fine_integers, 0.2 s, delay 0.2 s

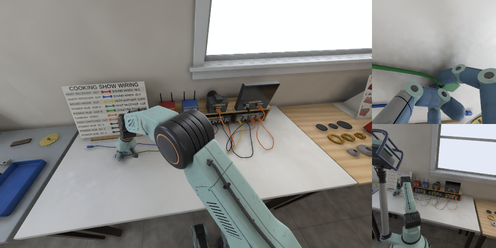R 458 482 0, -4 39 -92, -11 91 39, 22, tips 0 28 101, 13 8 133, -12 7 133. Base. Head -8 45. Camera 61 199 596, 70 -10 -71, -14 -99 0
45770,48230,18,1796,-30572,-6261,2192,0,2810,10135,1253,755,13267,-1220,718,13269,0,0,0,-1394,7863

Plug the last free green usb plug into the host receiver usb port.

45785,48329,19,1782,-30576,-6270,1236,0,2709,9935,603,306,13218,-519,318,13219,-12,2,0,-1394,7878
